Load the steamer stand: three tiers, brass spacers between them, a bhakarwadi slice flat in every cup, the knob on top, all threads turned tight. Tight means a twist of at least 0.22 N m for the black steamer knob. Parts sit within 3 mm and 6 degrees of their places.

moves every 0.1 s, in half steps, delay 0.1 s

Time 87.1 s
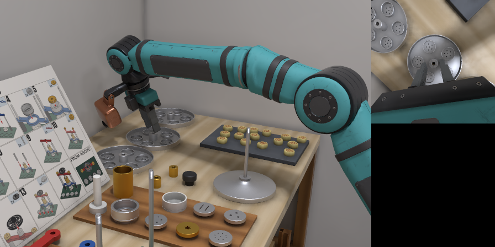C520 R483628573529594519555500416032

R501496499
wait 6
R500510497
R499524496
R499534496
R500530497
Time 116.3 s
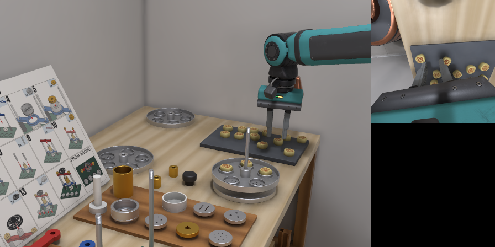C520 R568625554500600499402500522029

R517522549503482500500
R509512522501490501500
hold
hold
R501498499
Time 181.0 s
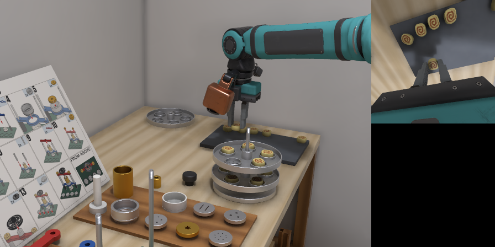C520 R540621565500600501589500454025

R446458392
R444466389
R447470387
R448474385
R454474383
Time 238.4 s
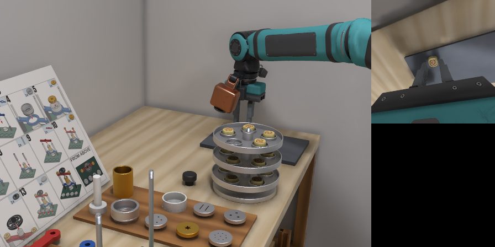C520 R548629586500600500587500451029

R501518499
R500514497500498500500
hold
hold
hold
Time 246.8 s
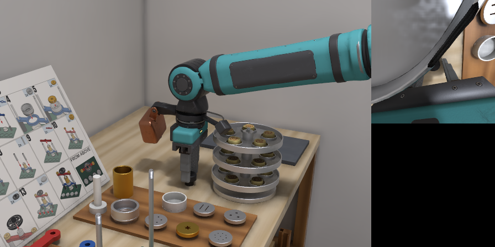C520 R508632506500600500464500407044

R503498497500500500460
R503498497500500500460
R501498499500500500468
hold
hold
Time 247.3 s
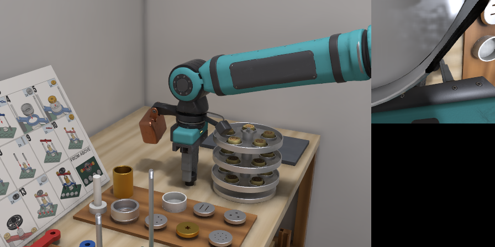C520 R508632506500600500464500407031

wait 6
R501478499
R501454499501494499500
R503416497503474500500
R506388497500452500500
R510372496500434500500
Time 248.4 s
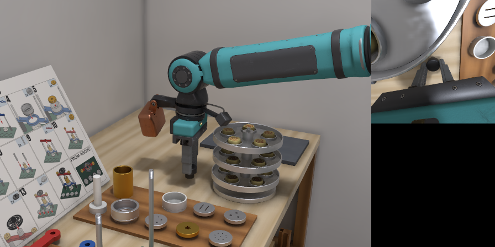C520 R508626506501600500469500405031

R516368497500426500500
R527374494500418500500
R540382491500414500500
R560410486500410500500
R579440483500410500500
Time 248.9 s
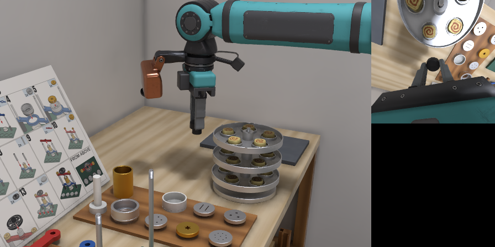C520 R512597505500600501528501404031

R595474480500414500500
R597496480499422499500
R582508483499440499500
R554508489499460499500
R529504493500480500500
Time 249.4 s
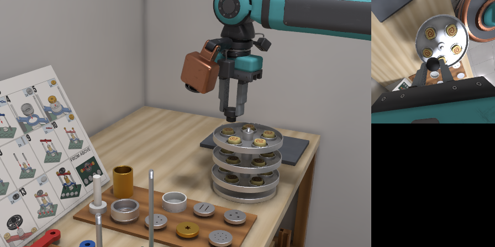C520 R532591502499600500580501440031

hold
hold
hold
hold
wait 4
R516498499
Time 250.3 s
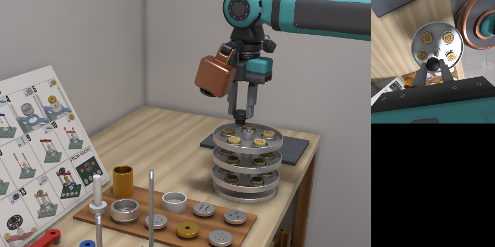C520 R535592501499600500585500447031

R530500500
R533506500
R524512500
R511518501
R506516500
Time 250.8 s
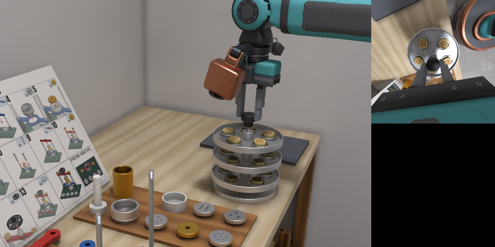C520 R540594501499600500585501447031

R501510499
hold
R501502499500500500500
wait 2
R501502499500546500504
R501502499500590500500
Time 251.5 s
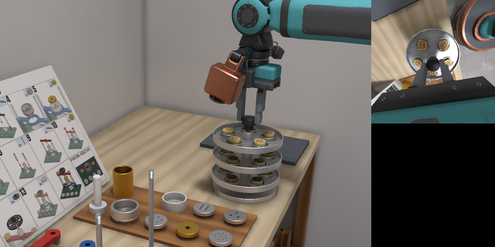C520 R540595502500600500584500447031

R501502499500622500500
R501502499500626500500
R501502499500628500500
R501502499500628500500
R501502499500628500500
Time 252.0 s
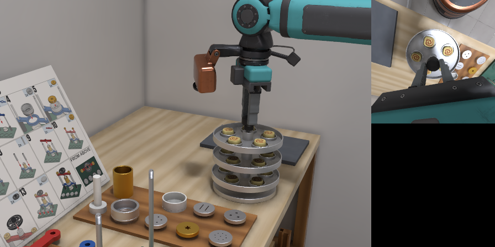C520 R540595502500600500507500400031

R501502499500628500500
R501502499500628500500
R501502499500628500500
R501502499500628500500
R501502499500628500500
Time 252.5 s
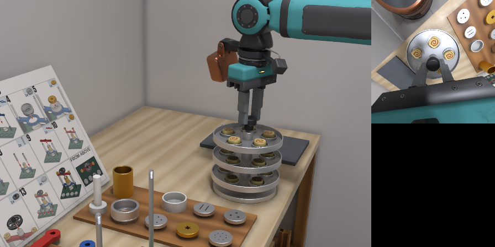C520 R540595502500600500414500450031

R501502499500628500500
R500502497500628500500
R500502497500628500500
R500502497500628500500
R500502497500628500500
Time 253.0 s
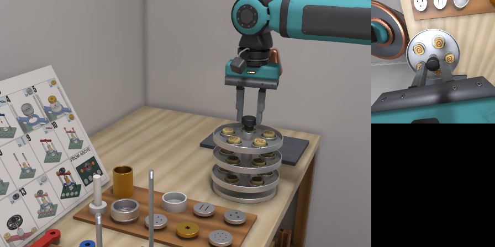C520 R540595502500600500407500537031

R500502497500628500500
R500502497500628500500
R500502497500628500500
R500502497500628500500
R500502497500620500500
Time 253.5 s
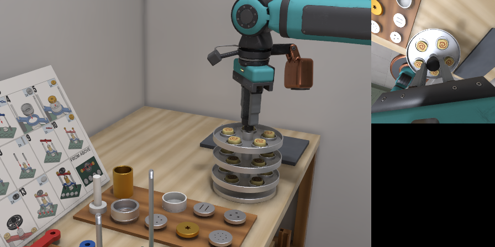C520 R540595502500600500482500598032

R501502499500584500500
hold
hold
hold
hold
R500502497501454501510
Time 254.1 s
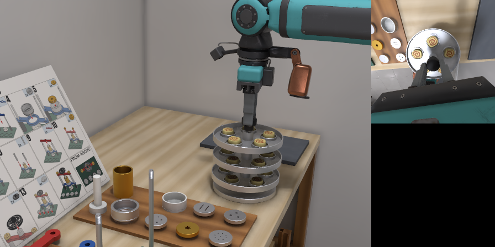C520 R540595502501600500529500596031

R500502497500408503500
R500502497500376500500
R503498497500372500500
R503498497500370500500
R503498497500370500500
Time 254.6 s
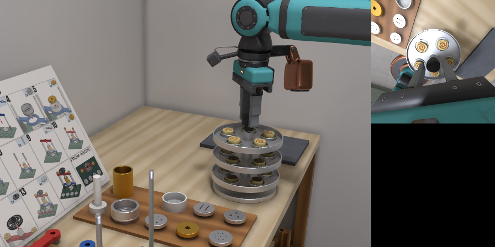C520 R540596502500600500464500593042

R501498499500370500500
R501498499501370501500
R501498499501370501500
R504498499501370501500
R503498497500370500500
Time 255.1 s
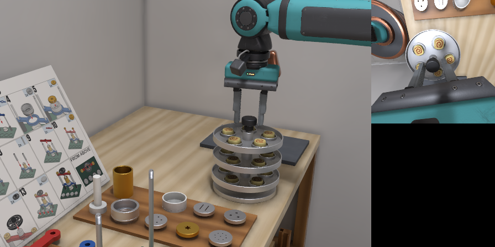C520 R540596502500600500401500516042

R501498499500370500500
R501498499500370500500
R501498499500370500500
R503498497499370501500
R503498497499370501500
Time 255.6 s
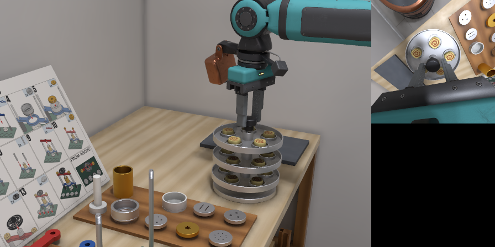C520 R540596502501600500445501417042

R501498499499370501500
R501498499501370501500
R501498499500370500500
R503498497500370500500
R501498499500370500500
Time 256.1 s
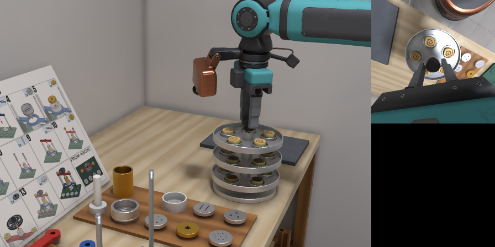C520 R540597502500600500534500406042

R501498499500370500500
R501498499500370500500
R501498499500370500500
R501498499500370500500
R501498499500370500500
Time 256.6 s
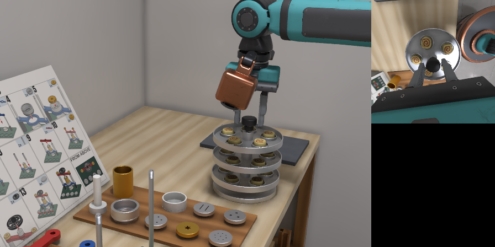C520 R540597502500600500600500492042

R501498499499372499494
R501498499499404499500
R501498499500448500494
hold
R501498499500498500494
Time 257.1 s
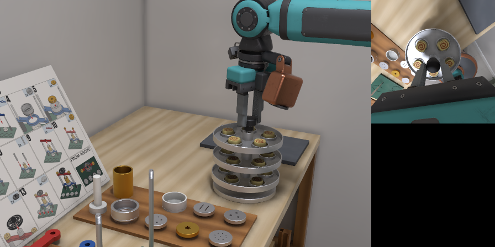C520 R540597502500600500579500561033

hold
R501498499500502500494
R501498499500534500500
R500498497500580500500
R500498497500614500500
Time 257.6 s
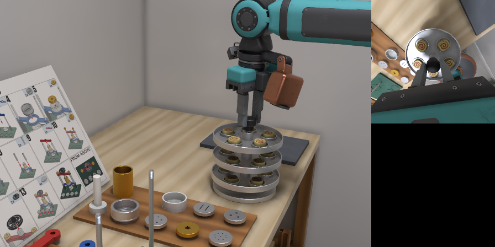C520 R540597502500600500585500552032

R500498497500628500500
R501498499500630500500
R501498499500632500500
R501498499500632500500
R500498497501632499500
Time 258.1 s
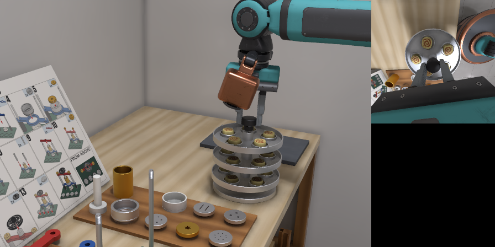C520 R540597502500600500594500466032

R500498497501630499500
R500498497500630500500
R500498497500630503500
R500498497501632501500
R501498499500632500500
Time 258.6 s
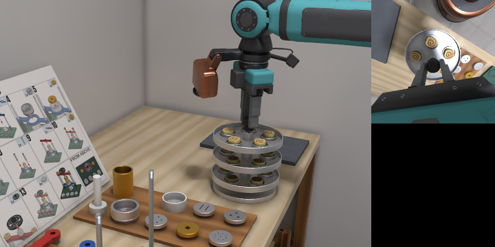C520 R540597502500600500519500402032

R501498499500632500500
R501498499501632501500
R500498497501630501500
R500498497501630501500
R500498497500630500500
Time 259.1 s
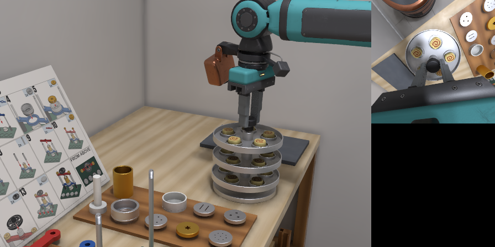C520 R540597502500600500424500435032

R501498499500630500500
R501500499500630500500
R501500499500630500500
R501500499500630500500
R501500499500630500500
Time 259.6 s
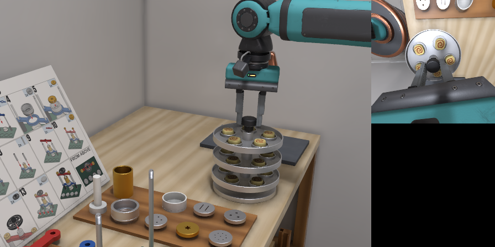C520 R540597502500600500405500532032

R501500499500630500500
R501500499500630500500
R501500499500630500500
R501500499500630500500
R501500499500610500500
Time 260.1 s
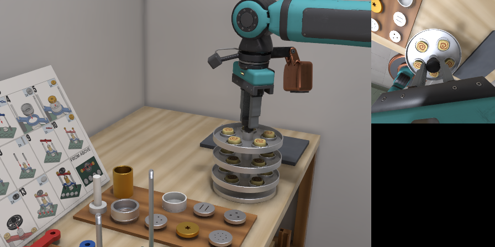C520 R540597502500600500479500598032

R501498499500566500500
R501498499500526500500
hold
hold
R501498499500454500510
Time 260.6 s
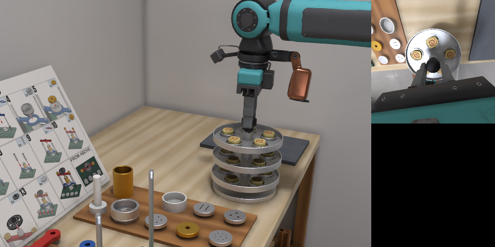C520 R540597502500600500529500596032

R501498499500408500509
R501498499500376500500
R503498497500370500500
R503498497500370500500
R503498497500370500500
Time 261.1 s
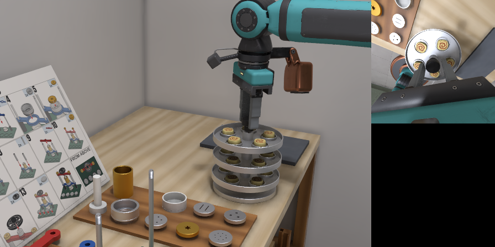C520 R540597502500600499454501589041

R501498499501370501500
R501498499501370501500
R503496497501370501500
R503496497500370500500
R503496497500370500500
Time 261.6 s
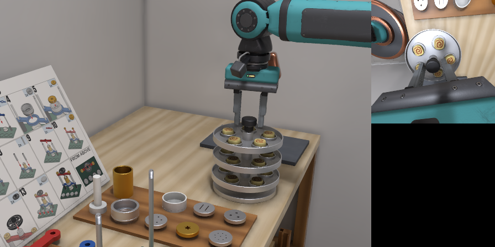C520 R540597502500600500401500516041

R501498499500370500500
R501498499501370501500
R501498499501370501500
R503498497500370500500
R501498499500370500500
